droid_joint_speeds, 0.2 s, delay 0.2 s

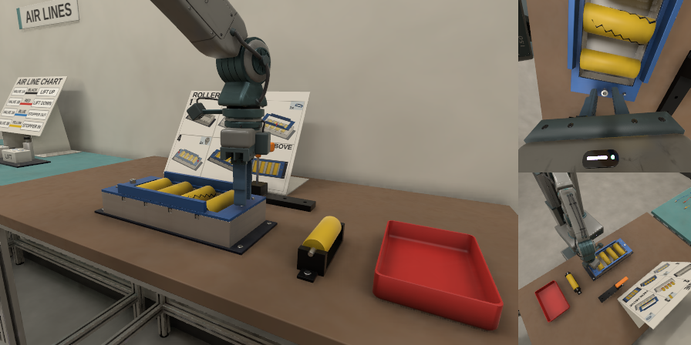R joints 16 10 -3 114 0 56 -120, 455 -129 74, 0 0 -100, 98 21 0, 27. Torso joints 392. Base. Camera -3 -352 239, 90 38 -24, 39 -92 2

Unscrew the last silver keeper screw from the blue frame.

[-0.35, -0.11, -0.02, 0.03, 0.00, 0.08, 2.31, 0.76, 0.000, 0.000, 0.000, 0.00]
